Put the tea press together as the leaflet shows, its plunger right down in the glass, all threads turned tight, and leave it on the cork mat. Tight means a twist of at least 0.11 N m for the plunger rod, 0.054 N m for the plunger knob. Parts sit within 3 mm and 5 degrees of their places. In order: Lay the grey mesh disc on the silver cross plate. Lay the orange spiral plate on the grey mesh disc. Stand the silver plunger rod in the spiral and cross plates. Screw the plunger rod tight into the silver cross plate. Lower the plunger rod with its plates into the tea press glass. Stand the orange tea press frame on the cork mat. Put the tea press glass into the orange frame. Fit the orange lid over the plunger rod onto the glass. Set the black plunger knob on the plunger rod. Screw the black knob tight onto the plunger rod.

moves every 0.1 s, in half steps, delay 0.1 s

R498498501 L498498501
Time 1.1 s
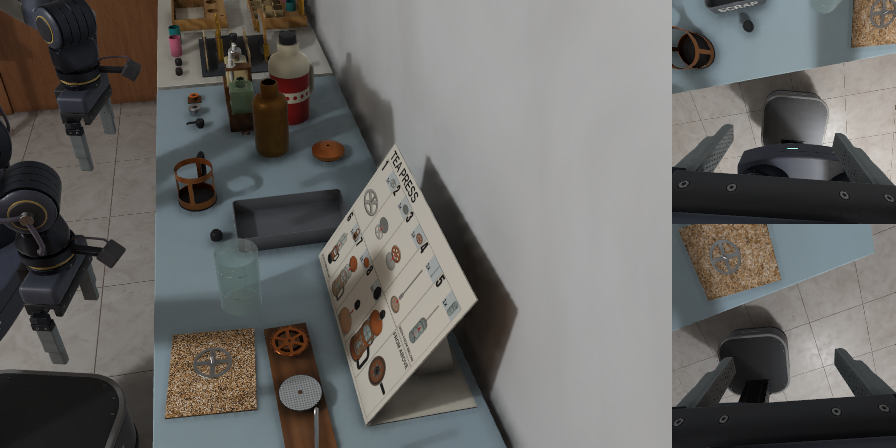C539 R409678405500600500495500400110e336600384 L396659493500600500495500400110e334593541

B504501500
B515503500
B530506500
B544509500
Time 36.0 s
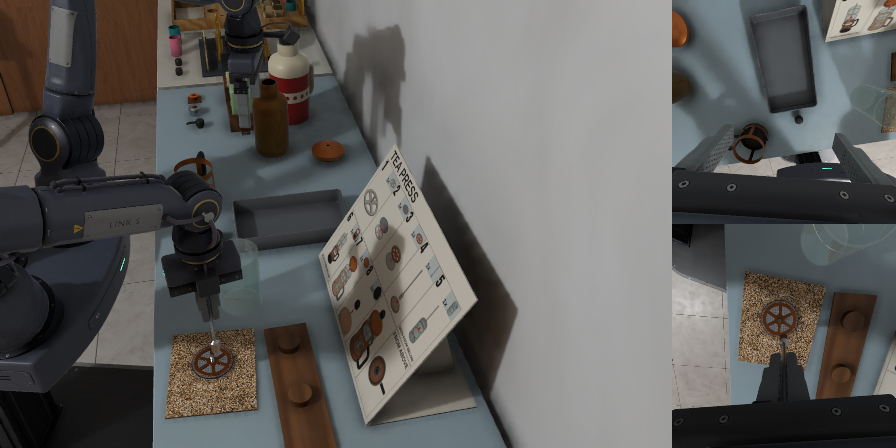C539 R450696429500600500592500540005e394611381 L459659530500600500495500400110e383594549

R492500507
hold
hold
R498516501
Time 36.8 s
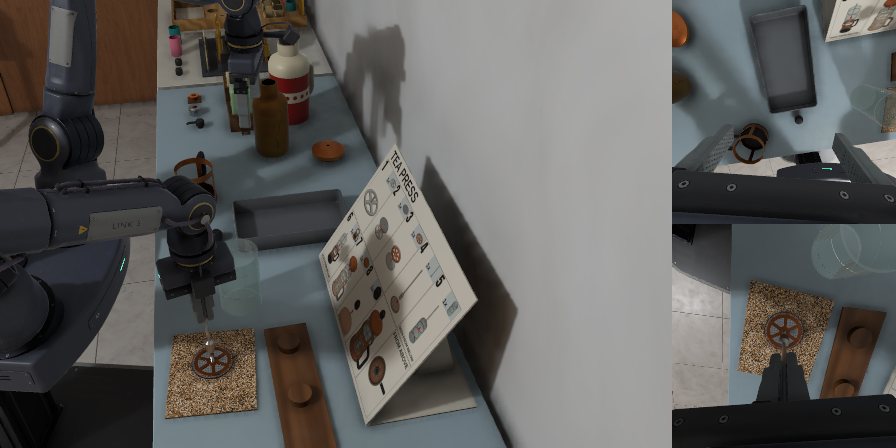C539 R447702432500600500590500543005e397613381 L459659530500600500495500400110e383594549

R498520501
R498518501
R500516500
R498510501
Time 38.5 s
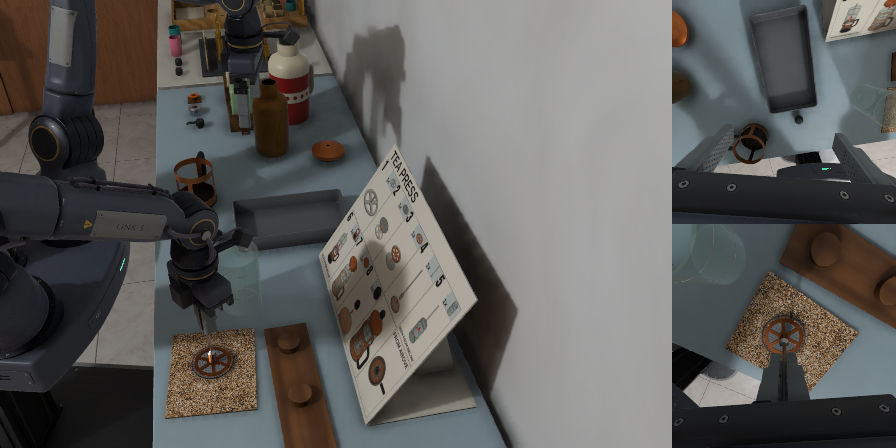C539 R448708432501600500564500423005e397608388 L459659530500600500495500400110e383594549

R494506502501606502500
R494506502500606500500
R494506502501608502500
R494506502502608501500e500494515
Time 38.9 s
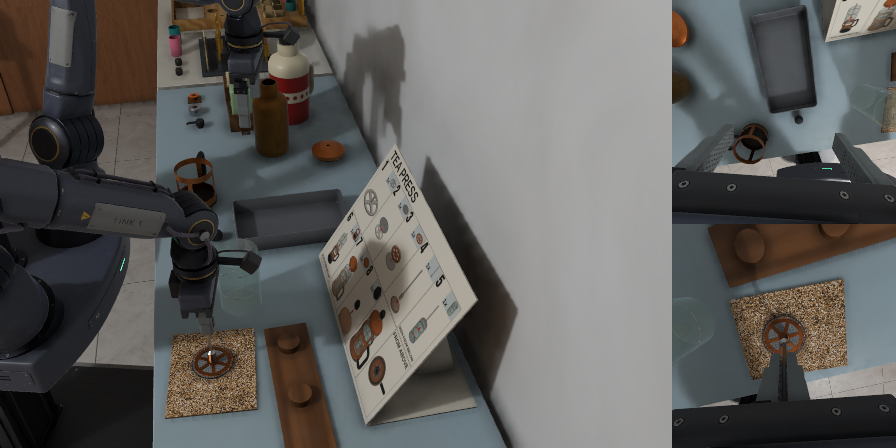C539 R448708432501600499494499400005e396606392 L459659530500600500495500400110e383594549

R494506502502608501500
R494506502502608501500
R495506504501604502500
R495506504502606501500
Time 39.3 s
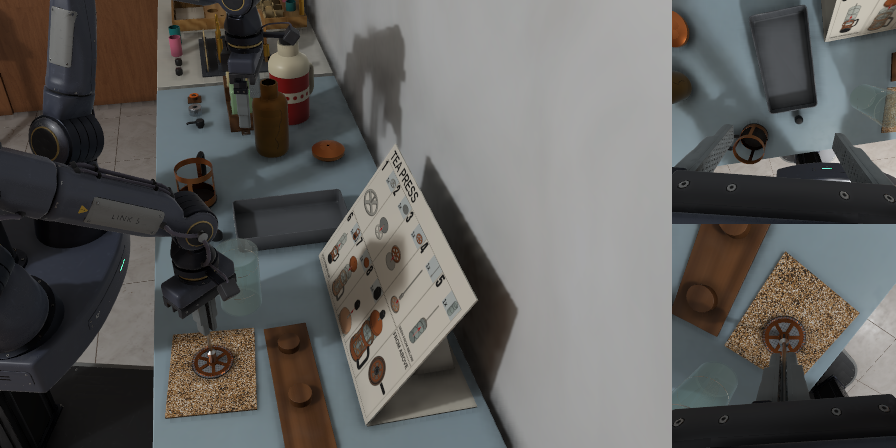C539 R448708432500600500427500432005e395603396 L459659530500600500495500400110e383594549

R497506503502606499500
R497506503502608499500
R497506503502606499500e502496514
R497506503502608499500
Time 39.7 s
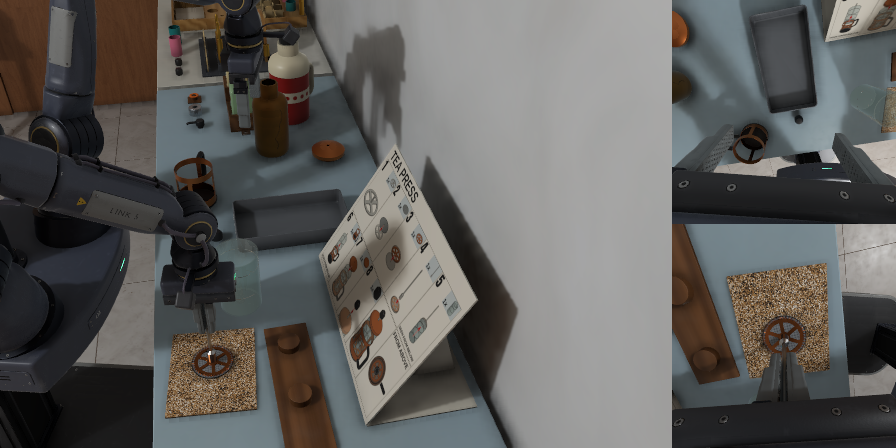C539 R448708432500600499400500501005e395601400 L459659530500600500495500400110e383594549

R497504503502598499500
R499502502502564499500
R499498502502526499510
hold
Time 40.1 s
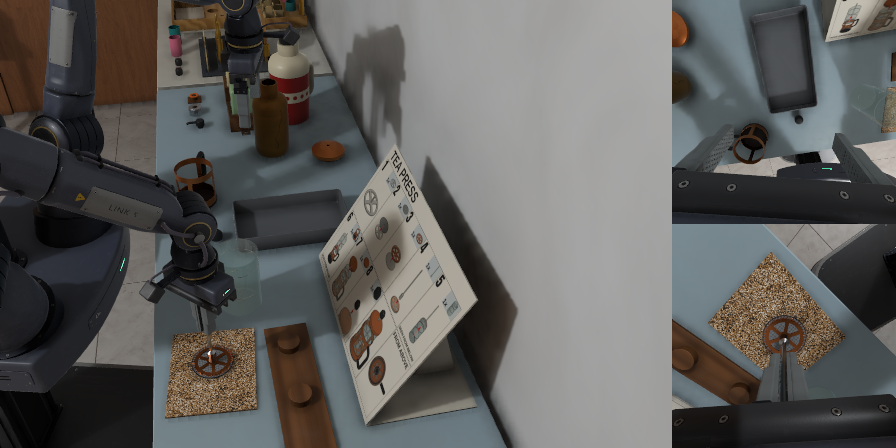C539 R448708432500600500416500554005e394600403 L459659530500600500495500400110e383594549

hold
hold
R498498501500498500500
R498496501500484500500
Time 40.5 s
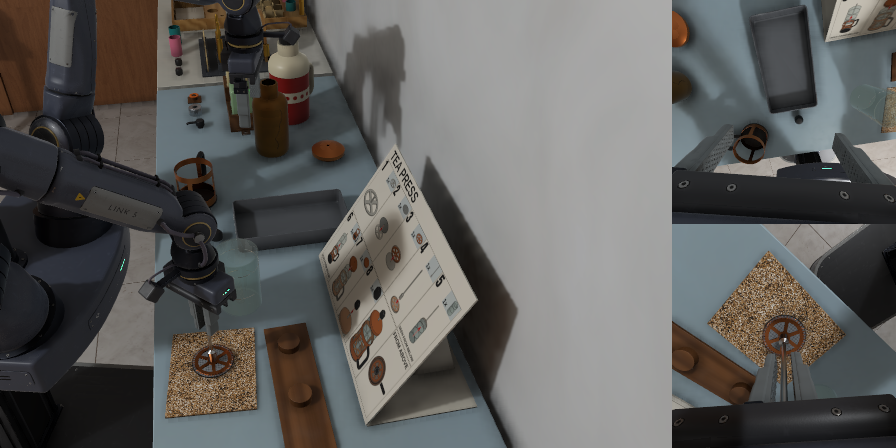C539 R448708432500600500416500554015e394600403 L459658530500600500495500400110e383594549

R498492501500466500500
R498494499500434500500
R498498499500406500500
R498500501500392500500
